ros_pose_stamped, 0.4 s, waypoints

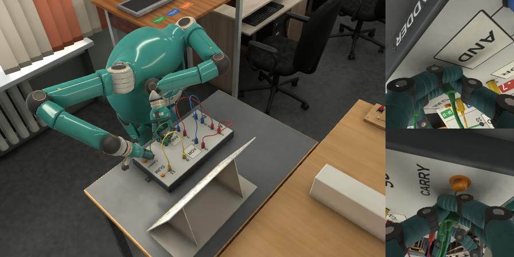R 280 -344 59, 11 61 -79, -98 -5 -18, 0, tips 0 -9 144, 12 -5 141, -12 12 147. L 284 -239 59, 50 -38 -78, 82 50 28, 0, tips 0 9 144, 12 5 141, -12 -12 146. Base. Camera 992 -930 1109, -44 55 -71, 81 58 -5
right_pose: {position: {x: 0.2803, y: -0.3444, z: 0.0594}, orientation: {x: -0.705, y: 0.629, z: 0.171, w: 0.280}}
right_gripper: {position: 0.0000}
right_thumb: {thumb_x: 0.0000, thumb_y: -0.0087, thumb_z: 0.1438}
right_index: {index_x: 0.0115, index_y: -0.0047, index_z: 0.1412}
right_middle: {middle_x: -0.0115, middle_y: 0.0121, middle_z: 0.1472}
left_pose: {position: {x: 0.2837, y: -0.2392, z: 0.0595}, orientation: {x: 0.497, y: 0.802, z: -0.032, w: 0.329}}
left_gripper: {position: 0.0000}
left_thumb: {thumb_x: 0.0000, thumb_y: 0.0089, thumb_z: 0.1443}
left_index: {index_x: 0.0115, index_y: 0.0049, index_z: 0.1411}
left_middle: {middle_x: -0.0115, middle_y: -0.0118, middle_z: 0.1464}
base: {forward: 0.0000, left: 0.0000, turn_left: 0.000}

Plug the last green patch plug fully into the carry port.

right_pose: {position: {x: 0.2796, y: -0.3442, z: 0.0577}, orientation: {x: -0.706, y: 0.629, z: 0.171, w: 0.278}}
right_gripper: {position: 0.0083}
right_thumb: {thumb_x: 0.0000, thumb_y: -0.0154, thumb_z: 0.1441}
right_index: {index_x: 0.0115, index_y: 0.0090, index_z: 0.1431}
right_middle: {middle_x: -0.0115, middle_y: 0.0186, middle_z: 0.1465}
left_pose: {position: {x: 0.2839, y: -0.2389, z: 0.0572}, orientation: {x: 0.498, y: 0.802, z: -0.030, w: 0.327}}
left_gripper: {position: 0.0086}
left_thumb: {thumb_x: 0.0000, thumb_y: 0.0154, thumb_z: 0.1445}
left_index: {index_x: 0.0115, index_y: -0.0091, index_z: 0.1439}
left_middle: {middle_x: -0.0115, middle_y: -0.0187, middle_z: 0.1467}
base: {forward: -0.0002, left: -0.0002, turn_left: 0.000}
